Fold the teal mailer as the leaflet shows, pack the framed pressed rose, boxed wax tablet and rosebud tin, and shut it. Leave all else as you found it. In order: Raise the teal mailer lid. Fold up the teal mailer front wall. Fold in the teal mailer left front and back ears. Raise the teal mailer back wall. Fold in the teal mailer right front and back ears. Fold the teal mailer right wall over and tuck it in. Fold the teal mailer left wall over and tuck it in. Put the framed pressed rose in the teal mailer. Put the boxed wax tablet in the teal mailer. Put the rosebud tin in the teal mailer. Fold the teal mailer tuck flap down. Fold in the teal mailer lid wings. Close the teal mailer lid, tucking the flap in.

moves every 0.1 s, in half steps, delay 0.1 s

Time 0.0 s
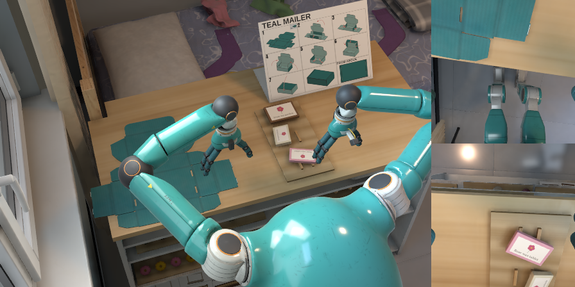C550 R586854537499600501407499463126t500425646i512574647m488574647e659811531 L499848523499600500593501537126t500575645i512426647m488426647e438807485

hold
R500492500 L500492500
R500478500502500501500e497494503 L500476500502500501500e504494502
R500458500e497486503 L501456498e507484499
R500446500502500501500e496472500 L501444498502500501500e509466495
R501450498e496472500 L501450498e510464493
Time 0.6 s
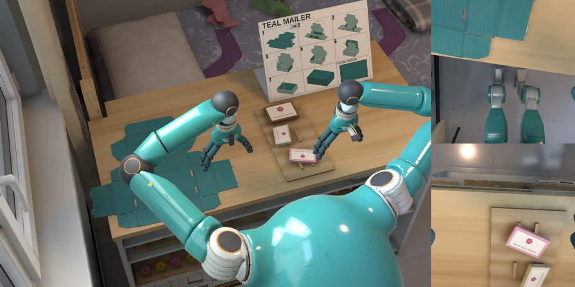C550 R586847537498600502407499463126t500425646i512574647m488574647e659809532 L499841523499600501593501537126t500575645i512426647m488426647e439805485

R501456498e495474498 L501458498e509466491
R500456500e496468494 L500454500502500501500e510458487
R500460500e497468492 L500460500e510460483
R500472500e498474490 L499474502498500499500e511464481
R499492502498500499500e498488490 L498494504496500498500e509480484
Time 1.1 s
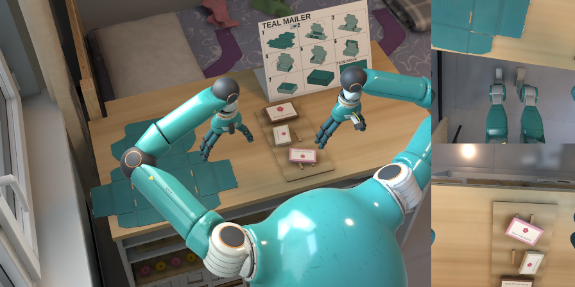C550 R586834537498600502407499463126t500425646i512574647m488574647e658801531 L499829523498600502593501537126t500575645i512426647m488426647e442795482

R499506502496500498500e496502498 L499508502496500498500e505500493
L499510502
R500500500
hold
hold
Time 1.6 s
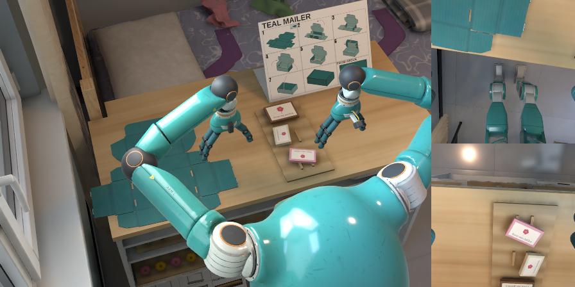C550 R586835537499600500407499463126t500425646i512574647m488574647e657800530 L499830524499600499593501537126t500575645i512426647m488426647e443793480

B498499495
L500498500 B492498481
B485496466
B482495460
B485496468
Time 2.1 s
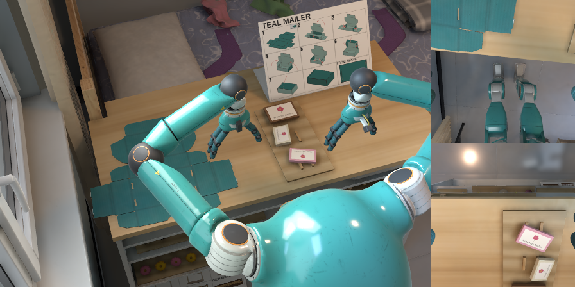C550 R595835532499600500405499470126t500425646i512574647m488574647e664800522 L508830524500600499595501530126t500575645i512426647m488426647e448793484

B493498485
hold
hold
hold
hold
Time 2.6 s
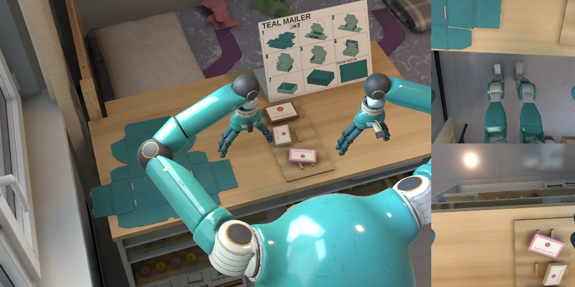C550 R601835528499600500404499473126t500425646i512574647m488574647e671800512 L513830524499600499596501526126t500575645i512426647m488426647e453793487

hold
hold
hold
hold
hold
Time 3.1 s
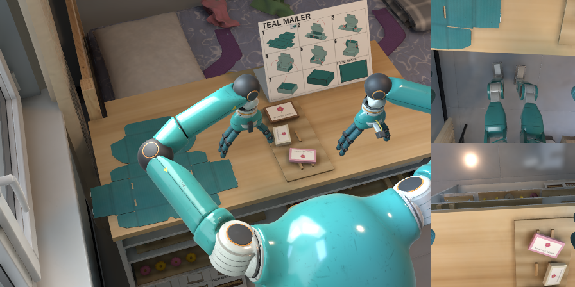C550 R601835528499600500404499473126t500425646i512574647m488574647e671800513 L514830524499600500596501526126t500575645i512426647m488426647e453793487

hold
L502502501499498497500
L507504498497496495500
L513504494497492489500
R500500500 L520506492495488484500e490506493
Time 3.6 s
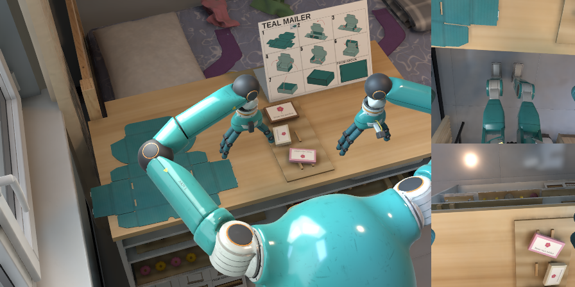C550 R601835528499600501404499473126t500425646i512574647m488574647e671800512 L515830523502600499596498528126t500575645i512426647m488426647e453793487

L526506490491482476500e488506492
L533506489488476471500e485512489
L538504487486472466500e485518489
L545496485481468462500e480516483
L549492486475462459500e478520483
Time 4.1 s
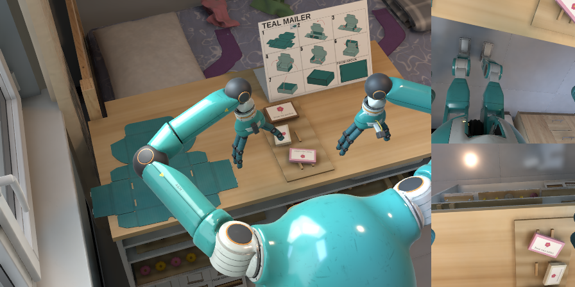C550 R601835528499600501404499473126t500425646i512574647m488574647e671800512 L524831520528596492585479549126t500575645i512426647m488426647e450796484

L548480488470456455500e475522479
L549472492463450450500e472526476
L547458498458446447500e471526472
L542448507451444444500e472526470
L530438518445440442500e471526466
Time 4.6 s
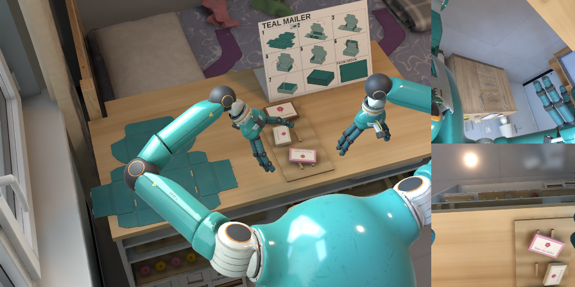C550 R601835528499600501404499473126t500425646i512574647m488574647e671800513 L538823517571569487542474587126t500575645i512426647m488426647e443802479

L517432531435438439500e472528464
L501428544430438438500e472526464
L482428562424436436500
L462432574418438434500
L438438583415440431500
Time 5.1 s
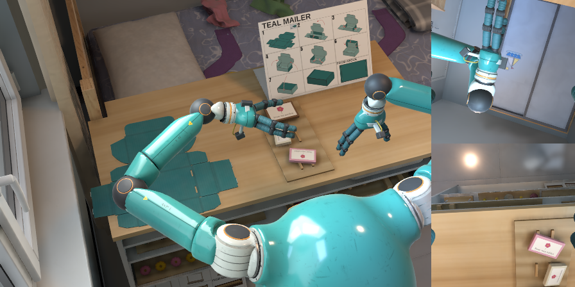C550 R601835528499600500404499473126t500425646i512574647m488574647e671800513 L540803530598518511484530594126t500575645i512426647m488426647e436808469

L416456591414440428500
L394476596411440423500
L378498593414440422500
L361522586414440422500
L352546575416442421500
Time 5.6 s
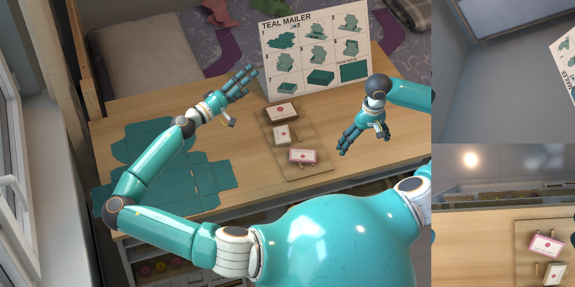C550 R601835528499600501404499473126t500425646i512574647m488574647e671800513 L513795556576486564494596528126t500575645i512426647m488426647e429813458

L349558559422442416500
L348562542426444409500e488516458
L354564523433446407500e487510460
L366570505441446410500e489508463
L377584490444446413500e490508465
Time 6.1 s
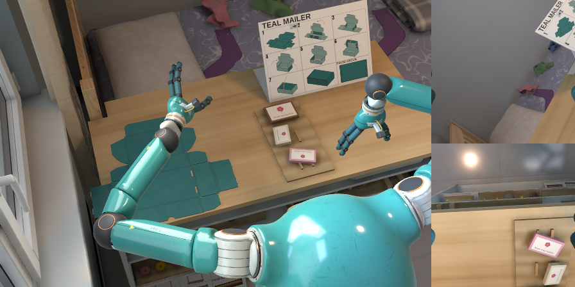C550 R601835528499600500404499473126t500425646i512574647m488574647e671799512 L472812568527504596568570478126t500575645i512426647m488426647e425815446

L392580476451446417500e493504468
L405584463455446425500
L420580455459450432500
L434578451463452440500
L447568449466454447500
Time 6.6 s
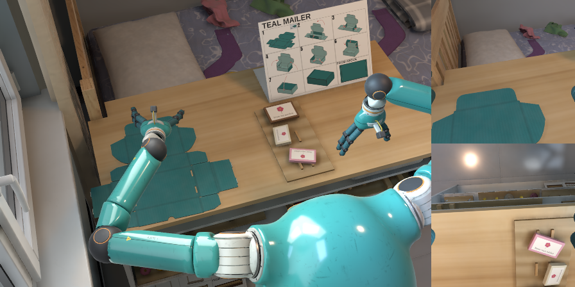C550 R601835528499600501404499473126t500425646i512574647m488574647e671800512 L445835559494540592600501506126t500575645i512426647m488426647e423817437

L458560449471458453500
L468552450475464460500
L477542455479468468500
L481534462481474475500
L486526470485480482500
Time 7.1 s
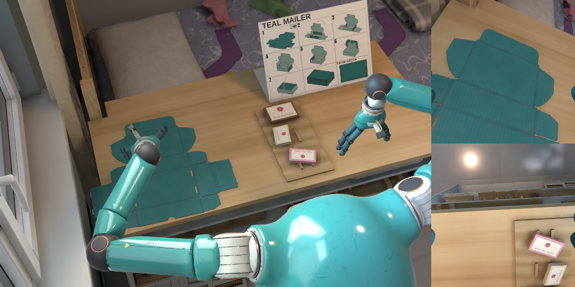C550 R601835527499600501404499473126t500425646i512574647m488574647e671800512 L436849546484564575585471543126t500575645i512426647m488426647e422817432

L492518479489486488500
L496510486494492492500
hold
hold
hold
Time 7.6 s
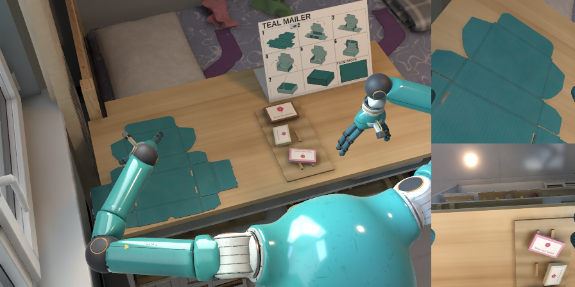C550 R601835528499600501404499473126t500425646i512574647m488574647e671800512 L434853541483571569578467553126t500575645i512426647m488426647e422817430

R470510507503500503500t500507500i500493500m500493500e482496515 L493506502t500492500i500508500m500508500
R439522514509500505500t500512500i500488500m500488500e462492532 L485510501t500488500i500512500m500512500
R419528518511500506500t500511500i500489500m500489500e449498542 L480516502t500489500i500511500m500511500
R412530518512500508500t500509499i500490499m500490499e439514546 L478514503t500491500i500511500m500511500
R409532521512498508500t500507500i500489500m500489500 L477516505t500493500i500511500m500511500
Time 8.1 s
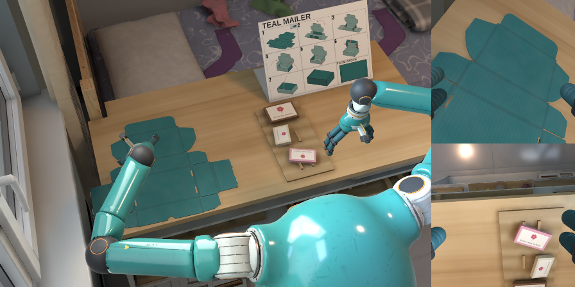C550 R588839531496600507404498473107t500437646i512561647m488561647e664799518 L431855542483571569579467553108t500563646i512438647m488438647e422817430

R407534523514498509500t500506500i500490500m500490500 L475518505t500494500i500511500m500511500
R400534523516500509500t500506500i500495500m500495500 L475516505t500494500i500511500m500511500
R396536523515500511500t500507500i500497500m500497500 L474518502t500494500i500511500m500511500e500498500
R392538524515498511500t500501501i500495500m500495500 L473520504t500493500i500511500m500511500
R392538524515498511500t500499500i500499500m500499500 L473518504500498500500t500492500i500504500m500504500
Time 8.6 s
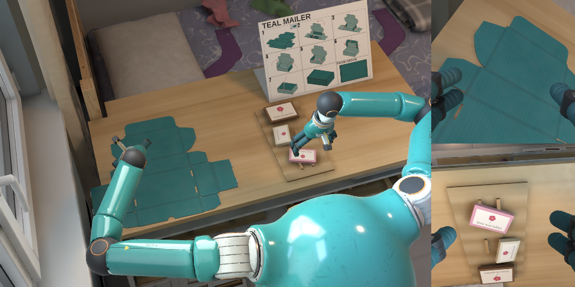C550 R561848537488598519404493472087t500447646i512551647m488551647e644807530 L424860543483571569579467553081t500553646i512455647m488455647e422818429

R389540525515500511500t500499500i500499500m500499500 L473520504t500491500i500505500m500505500
R388540527516500509500t500511500i500492500m500492500 L472518504t500491500
R389540525516500509500t500503500i500501500m500501500 L472520504t500502500i500501500m500501500
R390538524517498512500t500501499 L472520504t500495499i500507499m500507499
R392538524517498512500 L473520504t500497500i500501500m500501500
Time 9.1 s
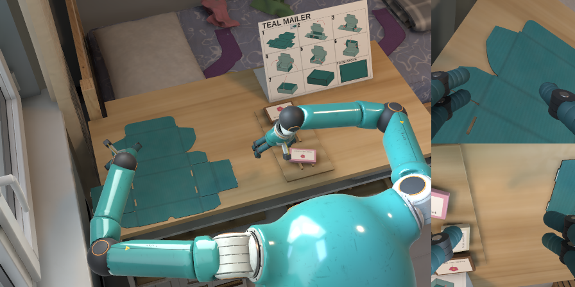C550 R531859544480593531405489470079t500451646i512547647m488547647e619816534 L417865544483571569578467553067t500545646i512461647m488461647e422820430

R395538525515500511500 L476518503
R400536525514500509500 L476518503t500497500
R404536524514500509500 L476516503
R409534523513498511500 L478516503
R413532523513498511500 L478514503
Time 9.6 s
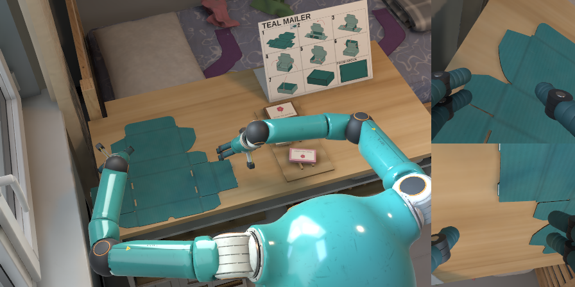C550 R503868550472586543406485468084t500449645i512550647m488550647e597821530 L410870545483571569578467553060t500539646i512462647m488462647e423823431

R420528521512500508500 L480514504
R427526519510500507500 L482512505
R436524515510500507500 L484512503
R445520514508500507500 L487510502
R470512509
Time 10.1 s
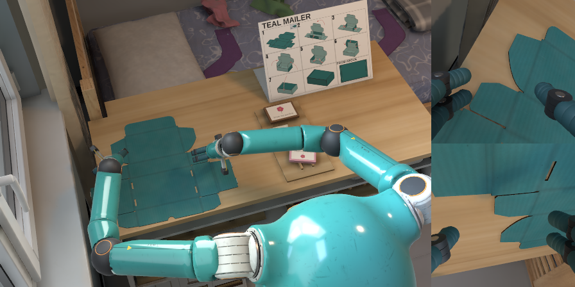C550 R483875555466579551408482466084t500449645i512550647m488550647e579825522 L405873546483571569578467553060t500539646i512462647m488462647e423825432

R490504505 L498500499
hold
L500500500
R502504501 L499504502498500499500
R501522509494498500500 L499524508
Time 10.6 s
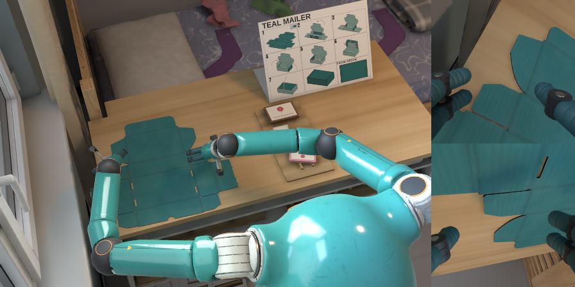C550 R480876556465578552408482466084t500449645i512550647m488550647e575826520 L404874546483571569578467553060t500539646i512462647m488462647e423825433

R501540517488498498500 L500544513499502502500
R501544517488500498500 L500552513
R499536510494500500500 L499542510e508516513
R499528504 L499532504
R501520503 L497522501
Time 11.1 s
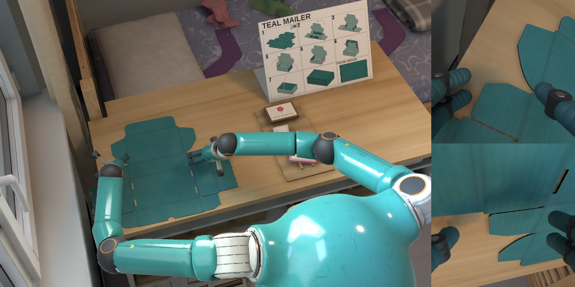C550 R480885559466582545408480467084t500449645i512550647m488550647e574829518 L404884549483571568579468552060t500539646i512462647m488462647e426830436

hold
R502510501498500499500 L500506500
hold
Lm500499500
R501508498t500498501 L503504499
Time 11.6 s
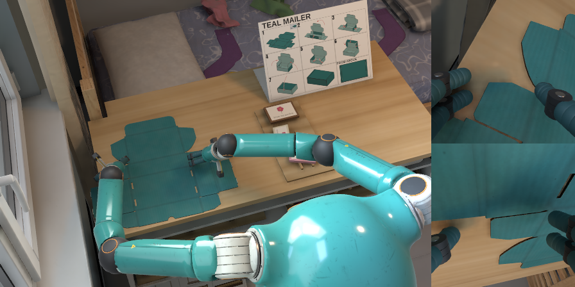C550 R480886559466582546408481466083t500450645i512550647m488550647e573829517 L404886549483571569579468552059t500539646i512462647m488463647e426831437

R504506489 L513504492
R507502477 L524502483m500498500
R519502473495500503500 L536502474498506499500
R531502474492500499500 L541502469498516499500
R547502477488500498500 L548502467501528498500m500497501
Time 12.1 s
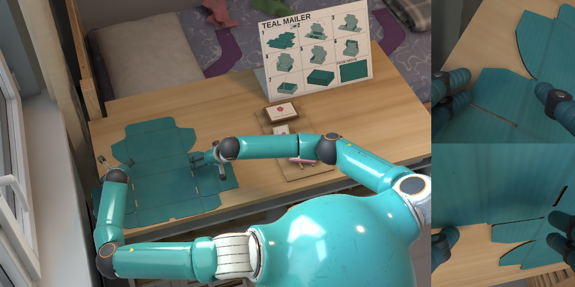C550 R483886555466583545408480466083t500449646i512550647m488550647e576830519 L410886545485571568581469550059t500539646i512462647m488463646e425830433

R559502479486500498500t500498500 L553502465501536498500
R569502482484500497500 L560502464501538496500
R568502484484498497500 L562502465500538494500
R567502481484498497500e565502521 L562502465497534491500
R564504478484498497500e562500518 L560502464495528488500
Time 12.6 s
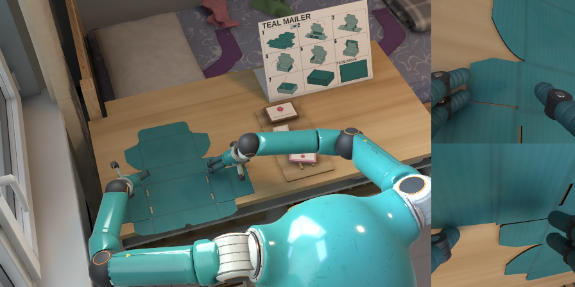C550 R499886549467588534408479467083t500450646i512550647m488550647e591832525 L425886536509571570592467523060t500539646i512462647m488461647e423825424

R566504477484498497500 L564502464493522481500
R569504476483498495500t500497499 L568502463491516476500
R569504476483500495500 L571500462489512475500m500501500
R562504478484500497500 L568500463489510475500
R550502480488498498500 L556500470490508478500
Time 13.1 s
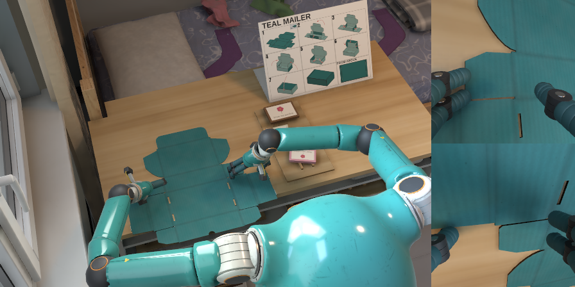C550 R516886543470593522408478468084t500448645i512550647m488550647e607833528 L442885526531572562587453511060t500539646i512462647m488462647e422823419

R538500487490498497500 L540498479491506482500e499496496
R519486493t500499500 L522486490m500499500
R499470491499502496500 L508474502498502493500
R470466461509506486500t500501501 L496470513497500489500
R446476426516508478500 L486478525493500481500
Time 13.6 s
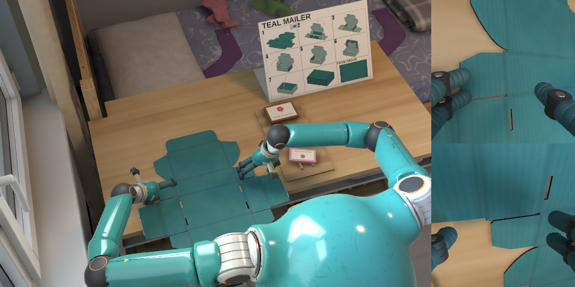C550 R521881540473595518407480469085t500447645i512550647m488550647e613831529 L449881523541571557582444511060t500539646i512462647m488462647e422821417

R434488410515508480500t500502500 L472488541489502467500
R435494408512506487500t500501500 L465490556487502454500
R437506408508504494500 L469494566487502456500
R436514404507502498500 L472496569490502465500
R439520409 L483510566494502479500
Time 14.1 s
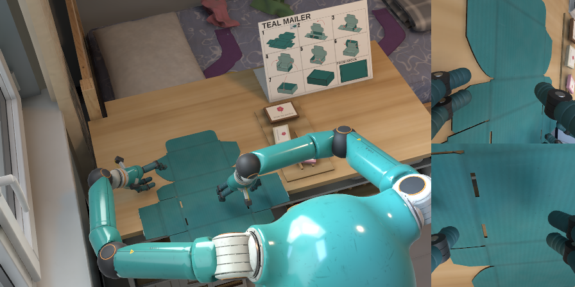C550 R504880516487595530404495473084t500449646i512550647m488550647e585829524 L442877537563559550560422517060t500539646i512462647m488462647e426832434

R446518420504500501500 L495526561
R465514447 L503526543
R484506478 L502512520
hold
hold
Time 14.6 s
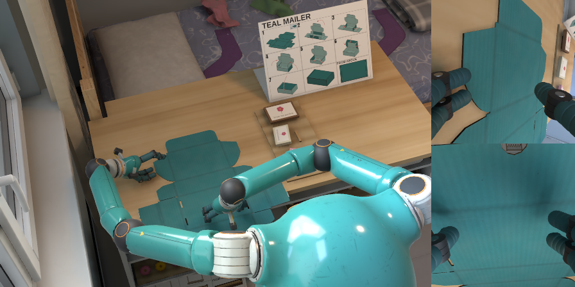C550 R495883501487594532404496473084t500449646i512550647m488550647e570832514 L441880548567556548555419518060t500539646i512462647m488462647e434836453

hold
hold
L498502499
hold
L498502499
hold
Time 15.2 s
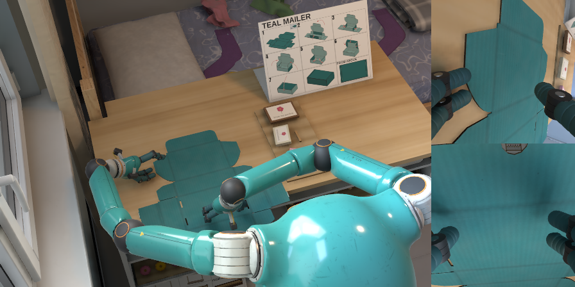C550 R495883501487594532404495473084t500449646i512550647m488550647e571832514 L441881548567556548555419518060t500539646i512462647m488462647e434836453

hold
R497512497 L499500497
R495524496500498500500 L496500494500498500500
R494526498
R497520501e499502497
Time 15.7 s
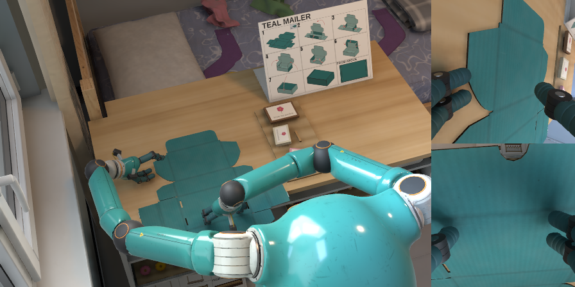C550 R494887501486594532404495472084t500449646i512550647m488550647e570833513 L440881547566557549555419519060t500539646i512462647m488462647e433836453

R500516500
R500514500
R500510500 L500502500
hold
hold
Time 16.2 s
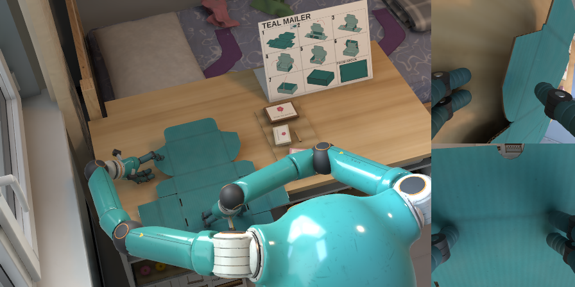C550 R494890501486594532404495472084t500449646i512550647m488550647e570834513 L440881547566556549555419519060t500539646i512462647m488462647e433836452

hold
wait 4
Rt500490500i500509500m500509500 L523500507
Rt500487499i500510500m500510500 L546502515498498499500
Rt500487499 L557504518
R500498500502500501500t500491499 L556500516
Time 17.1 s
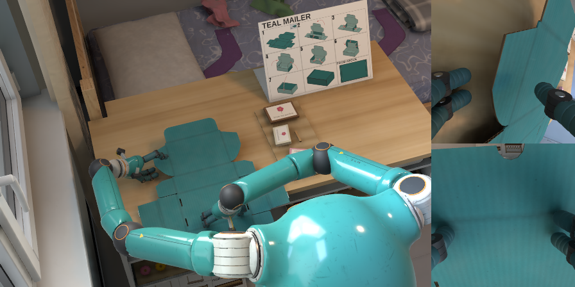C550 R494890501486594532404495472098t500442646i512557647m488556647e570834513 L444881549566557549555419519060t500539646i512462647m488462647e433837452

R499480504509500505500t500495499 L539492508504504501500
R497464510518502508500 L521486500508508501500
R491466535536502513500t500504501 L507490498506506500500
R483478560549502518500t500505501
R482490563547504517500 L500500500
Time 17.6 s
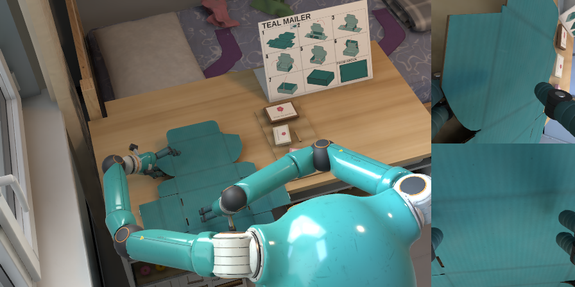C550 R493884505482587545404494472108t500434645i512560647m488559647e570831514 L453879550568555549556418515060t500539646i512462647m488462647e434838451

R485498552537504514500
R490514530525502508500t500501500
R496528513513500504500 L499498497502500501500
R498534506506500502500 L499492496506504502500
R499532504504500501500 L501484492510510501500e494492494
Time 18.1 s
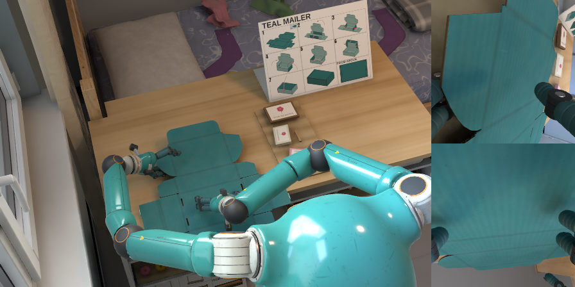C550 R489886517475568569404492473104t500439645i512560647m488559647e568831513 L454879550568555549556418514060t500539646i512462647m488462647e433838450

R499524502 L503472484516516501500m500501500
R502520501 L503462476525522502500
R502518501t500502501 L503454465531526502500i500501500
L503452457535530503500m500505500
L506452447537530503500m500506499
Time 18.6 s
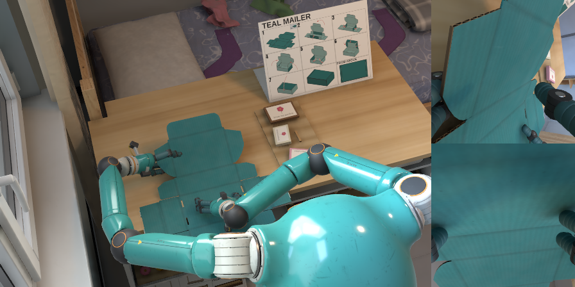C550 R489888517474566571404492473105t500438645i512560647m488559647e567832511 L455871544575547547557419490062t500539646i512462647m488458647e431838446

L509456440537530503500m500507499
L509464438534528505500m500508499
Rt500502501 L509474438532526506500m500508499
L511482439530524505500m500509499
L511490439530522505500
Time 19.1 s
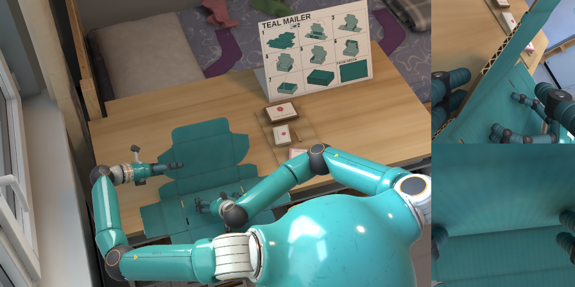C550 R489888517475566571404492473104t500438645i512560646m488559647e567832511 L458861529584537539553431450061t500539646i512462647m488459647e429839434

L511498439530522505500m500508499
L509504440530522505500m500508499e499508456
Rt500503500 L508510442528520503500e501508458
L508514448525518502500m500506499e505512464
L508516454522516503500
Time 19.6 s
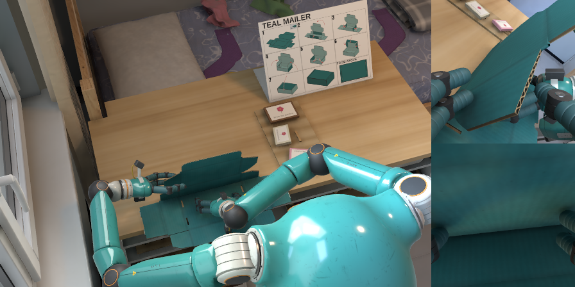C550 R489888517475566571404492473104t500438645i512560646m488559647e567832511 L461860512590531532543452424059t500539646i512462647m488464646e428841422

Rt500503501 L506518462520514502500m500504500
L503520470516512501500m500503500
L501516477513508500500m500502500
L502508488506504500500
L501502496502502501500m500502500
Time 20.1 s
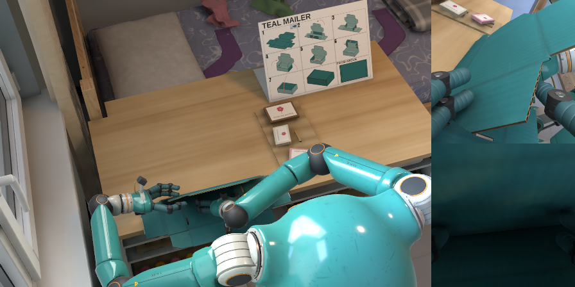C550 R489888517475566571404492473104t500439645i512560646m488559647e567832511 L462865502593527526535467412059t500539646i512462647m488465646e430845416

Lm500501500
hold
Lm500501500
Ri500499501 Lm500501500
Lm500500499
Lm500499500
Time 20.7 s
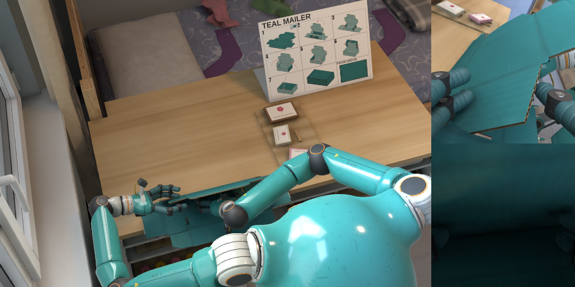C550 R489888517475566571404492473104t500439645i512560646m488559647e567832511 L463865501593527526534468411059t500539646i512462647m488464646e431845415

Rt500504502 L497502503
hold
hold
hold
L495490523488492498500
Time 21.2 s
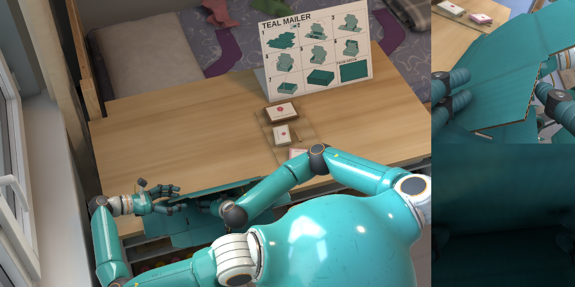C550 R489888517475566571404492473104t500439646i512560647m488559647e567832511 L462865501593527526534468411060t500539646i512462647m488463646e431845416

Rt500503500 L491478548474484496500
L487474567466480495500
L486480577462476494500m500499501
L485488581460472494500
Ri500498500 L483498581460472494500
